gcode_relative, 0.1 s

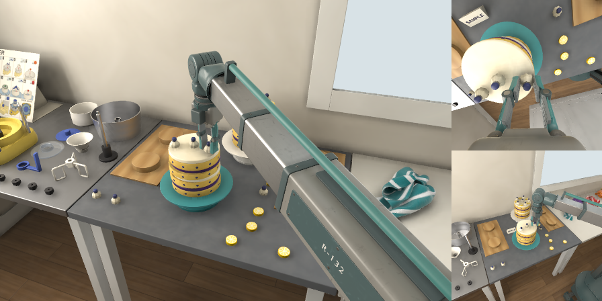R 566 -505 998, 0 0 -100, -95 30 0, 26. Base. Camera 240 240 1523, 29 -78 -56, -94 -34 -1

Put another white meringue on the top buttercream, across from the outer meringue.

G91 G1 X0.2 Y0.1 Z-0.5 A0.0 B0.0 C0.0 S25.5
